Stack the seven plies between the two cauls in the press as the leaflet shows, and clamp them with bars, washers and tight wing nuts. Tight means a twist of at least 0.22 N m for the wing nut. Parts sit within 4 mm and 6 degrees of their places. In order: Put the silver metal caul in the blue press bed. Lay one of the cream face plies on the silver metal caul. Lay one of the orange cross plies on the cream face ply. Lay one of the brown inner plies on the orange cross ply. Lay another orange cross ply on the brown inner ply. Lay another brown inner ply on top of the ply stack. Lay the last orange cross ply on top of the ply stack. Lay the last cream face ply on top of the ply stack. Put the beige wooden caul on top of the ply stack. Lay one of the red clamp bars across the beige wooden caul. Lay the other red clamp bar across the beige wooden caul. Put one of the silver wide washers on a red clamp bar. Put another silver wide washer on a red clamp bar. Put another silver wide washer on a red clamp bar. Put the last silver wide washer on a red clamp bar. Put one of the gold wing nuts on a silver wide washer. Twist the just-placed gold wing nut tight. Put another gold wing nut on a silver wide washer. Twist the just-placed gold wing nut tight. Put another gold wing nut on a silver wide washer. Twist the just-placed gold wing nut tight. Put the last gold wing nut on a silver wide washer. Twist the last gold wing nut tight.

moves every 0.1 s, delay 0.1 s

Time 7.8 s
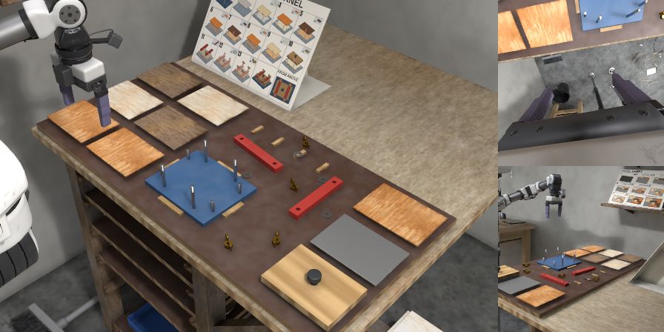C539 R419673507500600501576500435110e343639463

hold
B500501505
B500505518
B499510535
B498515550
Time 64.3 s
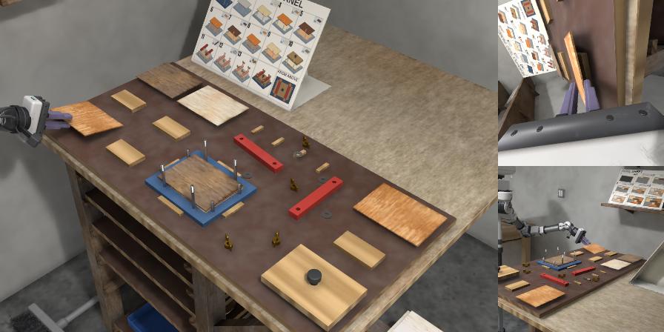C539 R383724577564541565471591471014e317723455

R500496501505500496500
R500498500502500498500
hold
R500500500500500500487
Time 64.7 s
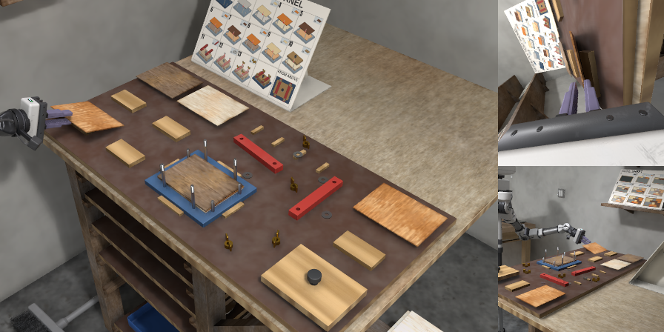C539 R383723577566534567476594476014e318725454

hold
hold
hold
hold
hold
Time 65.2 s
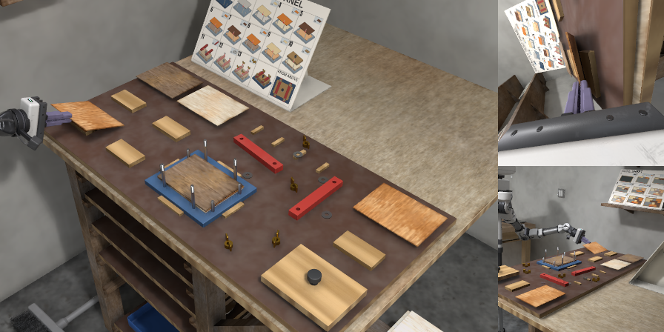C539 R383723577566534567476594476002e318725454

hold
hold
R504492497
R508483494
R513471489
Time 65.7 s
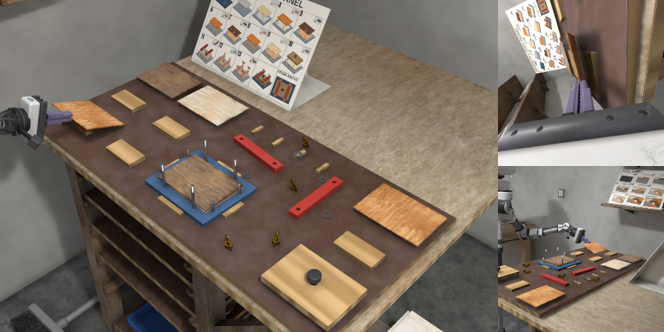C539 R385720576566534567476594476002e317725454

R518463484e491488505
R525461478499500500500
R531466473
R537475468499501501500
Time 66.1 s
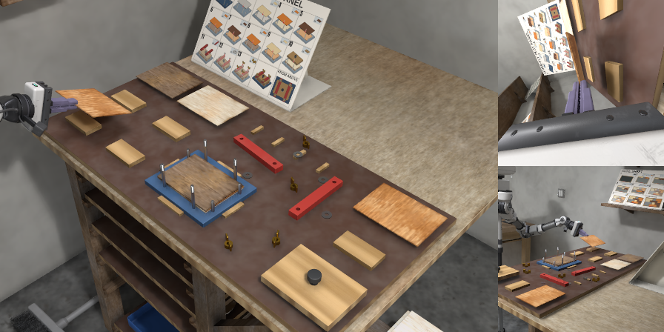C539 R395705567566535567476594475002e315721456

R541483465498501502500
R544489462498500502500
R545492461498500502500
R544493461
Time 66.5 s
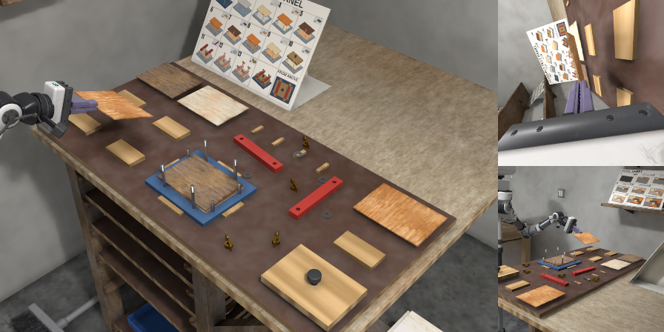C539 R413699552565539566473592472002e318722459

R544493462498501501500
R544493462498501502500
R545493461498500502500
R544494461498500502500
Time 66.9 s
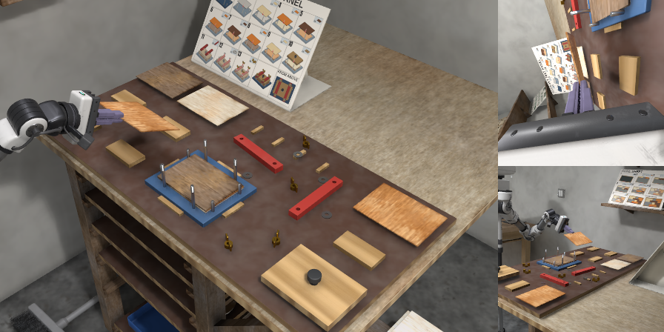C539 R429697538564542565471591471002e324724465

R544494461498501502500
R542495463
R540497465499500501500
R538499467
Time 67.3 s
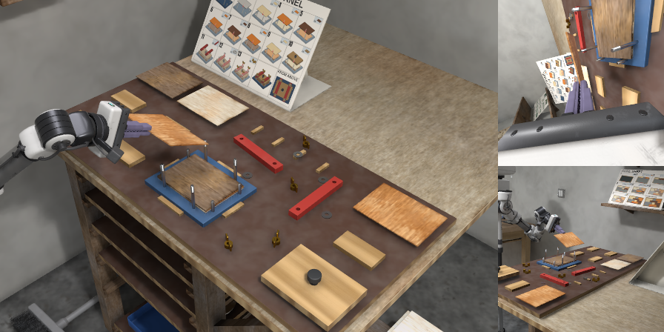C539 R448694522564544563469590469002e337723477

R535501469
R530507475
R523514481502500499500e518507501
R514524490503500497500e500515486
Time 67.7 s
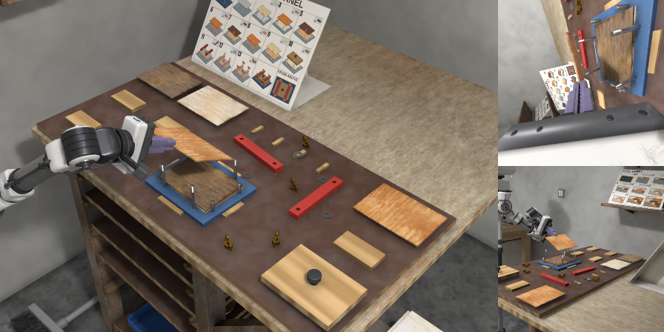C539 R462696510563545563469590468002e351723486

R506530497504501496500
R502528501503501496500
R501522501503500497500
R501512500
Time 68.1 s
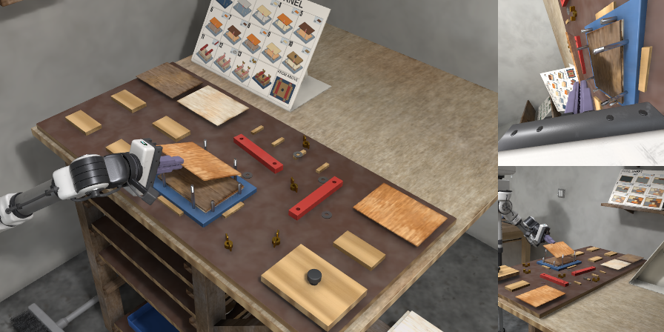C539 R464708509566537566474593474002e347731476

hold
hold
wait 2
R500504502
R501508503
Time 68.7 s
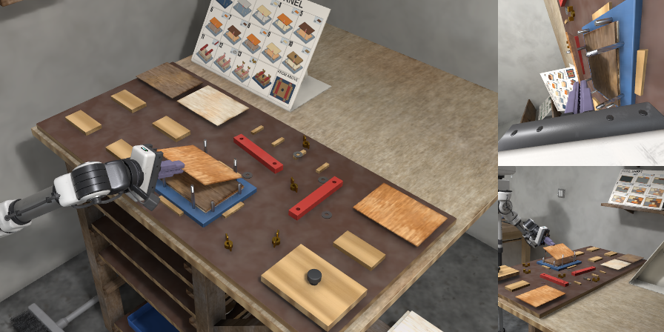C539 R464710509565537566474593474002e347731475

R501510503
R501511501
R501511501
R501510500500500500512
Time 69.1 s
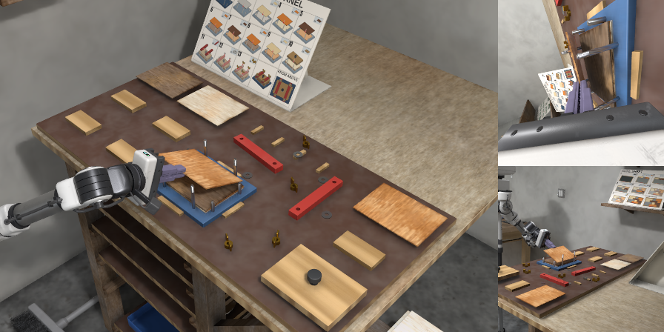C539 R465714510566537566474593474002e346732473

hold
R500502500
hold
hold
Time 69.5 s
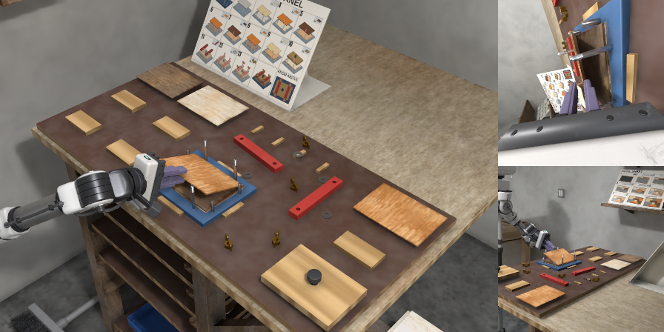C539 R465716510565537566474593474014e345733472

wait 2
R500505500498500502500
R499510499496500504500
R498516498494499506500
R497518498493499507500
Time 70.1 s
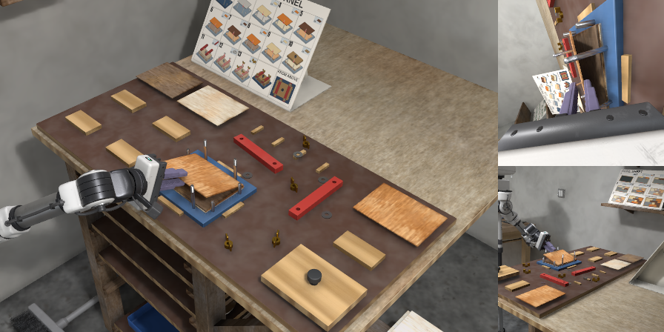C539 R464720510563544564469590469014e346732473

R497514496495500505500
R496508495
R494502495499500501500
R494498494
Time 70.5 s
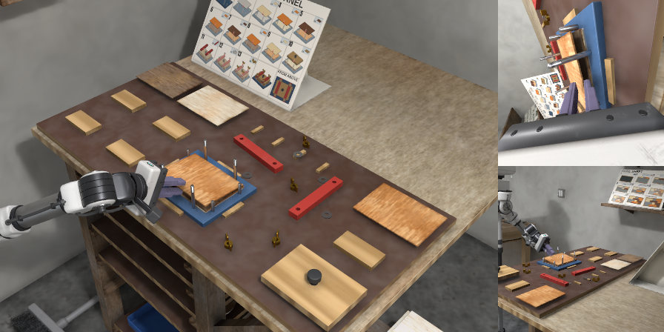C539 R463724508561549562465587465014e345732473

R496493496
R498491498
hold
R500498500
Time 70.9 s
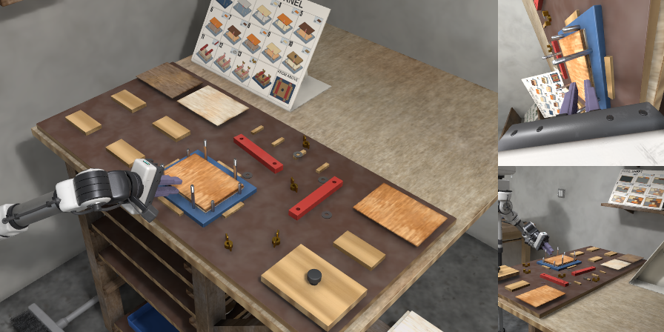C539 R462721507561550562465587465014e345731473

hold
hold
R501491501
R501481502
R502469503
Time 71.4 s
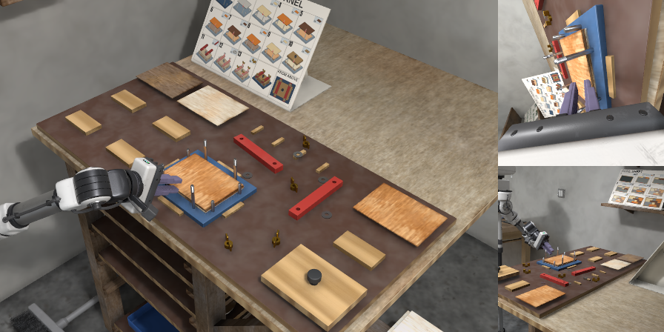C539 R462720507561550562465587465014e346731474

R501461507
R497467518
R493479532499500501500
R489491545
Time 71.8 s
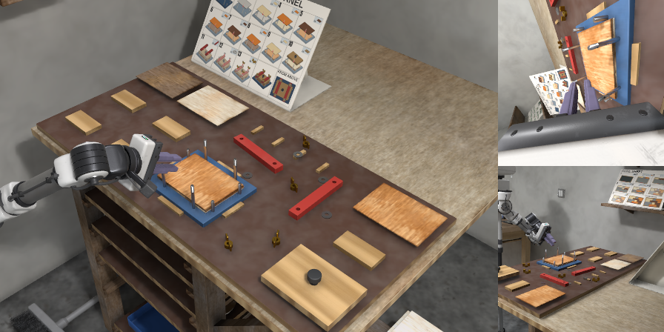C539 R461705512561550562465587464014e350724484

R486498552499500501500
R484501556498500502500
R484500556
R484500556499500501500
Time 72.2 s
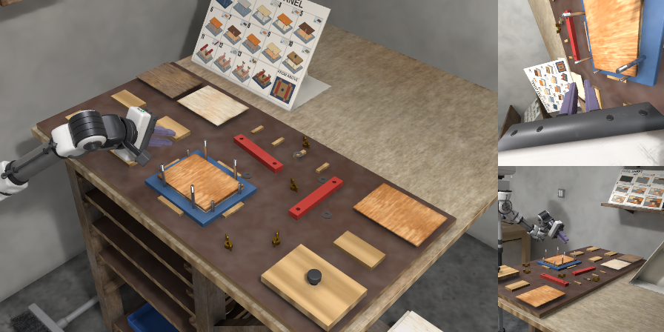C539 R455703534559553560462585462014e344718486

R484501556499499501500
R484501556499499502500
R484501555499500502500
R484501555498500501500
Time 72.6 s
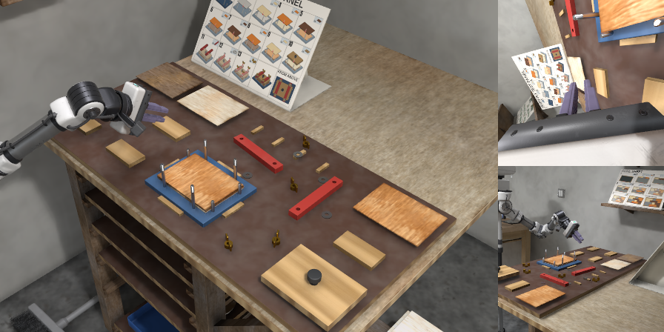C539 R449704555558555560461583461014e342713489

R484501555498500501500
R485501555499500502500
R485501555499500502500
R484502555499500502500
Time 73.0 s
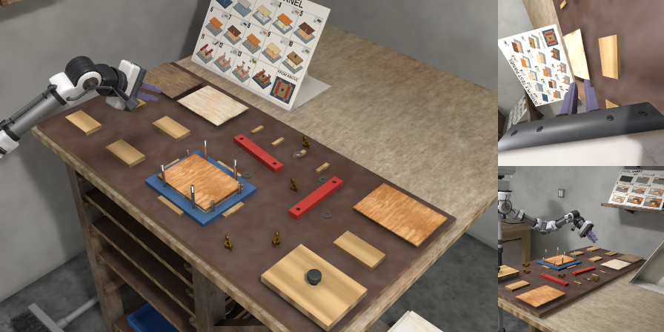C539 R443704578557558558459581459014e343705494

R484501556499500502500
R485501556
R485502555499499501500
R485506553499499502500
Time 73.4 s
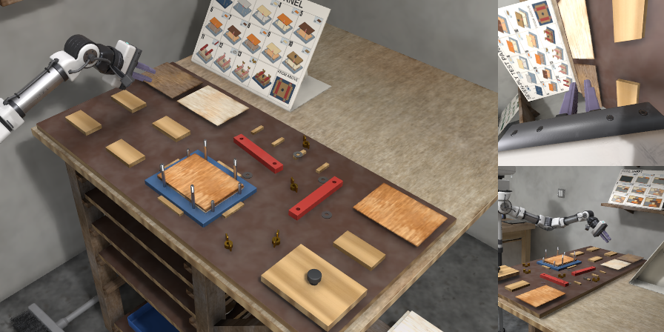C539 R436704601556560556457580457014e350696501

R486512549499500502500
R490522536
R494530522500499501500
R498530510500499501500
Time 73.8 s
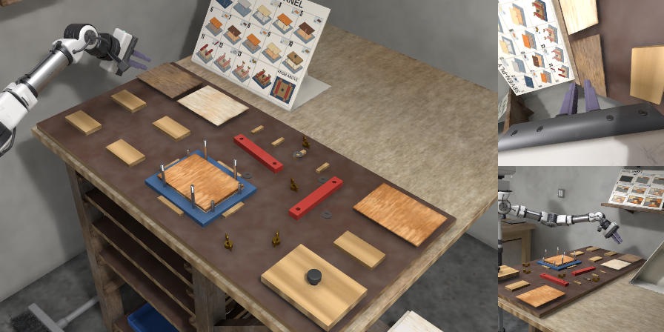C539 R430710622555562555456578456014e365688507

R500523503
R500514500
hold
hold
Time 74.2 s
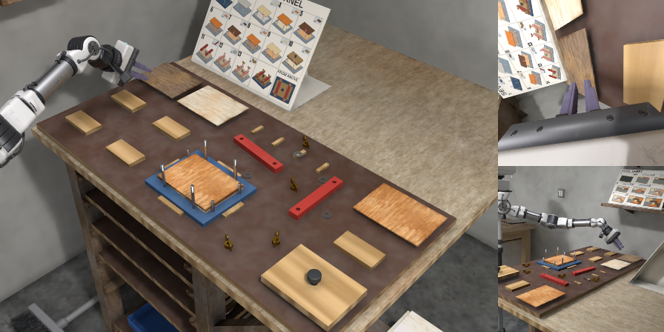C539 R430718624555563556456578455014e366690507

hold
R501506500
R502513501e503501500
R504519501e506503501
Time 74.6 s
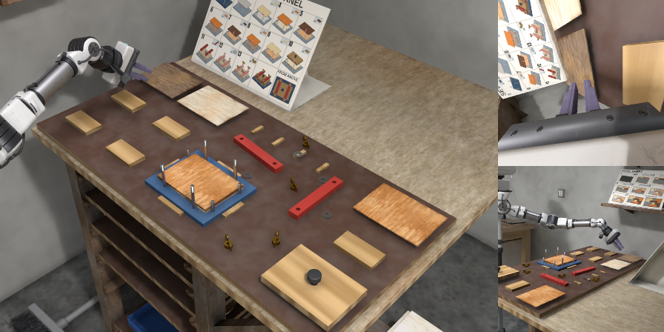C539 R430720624555563556456578455014e367691506

R505519502e509503500
R505517503
R505512504
R505509505
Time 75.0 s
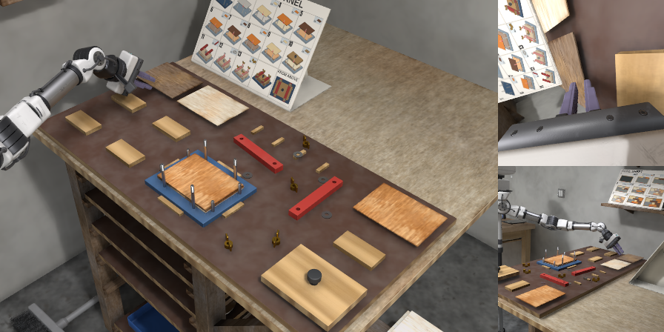C539 R432727625555563556456578455014e372691507

R505506506
R505503506
R505500505
R505498505502500498500
